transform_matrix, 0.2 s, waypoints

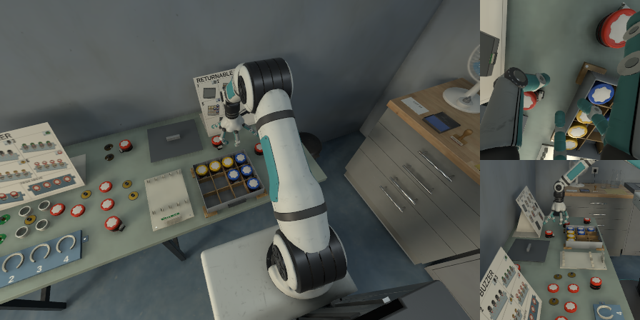R 677 -33 888, -1 0 -100, -83 56 0, 58, tips 0 -37 147, 112 -36 129, 22 30 147, -22 30 146, -111 -36 131. Base. Camera 12 163 1687, 54 -19 -82, -33 -95 0
matrix: -0.555 -0.832 -0.006 0.677 -0.832 0.555 -0.002 -0.033 0.005 0.004 -1.000 0.888; gripper: 0.058; thumb: 0.000 -0.037 0.147; index: 0.112 -0.036 0.129; middle: 0.022 0.030 0.147; ring: -0.022 0.030 0.146; little: -0.111 -0.036 0.131
base: 0.000 0.000 0.000

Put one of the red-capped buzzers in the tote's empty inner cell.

matrix: -0.545 -0.838 0.002 0.730 -0.838 0.545 0.000 0.030 -0.001 -0.002 -1.000 0.881; gripper: 0.062; thumb: 0.000 -0.039 0.147; index: 0.112 -0.036 0.130; middle: 0.023 0.032 0.147; ring: -0.023 0.031 0.146; little: -0.114 -0.037 0.128
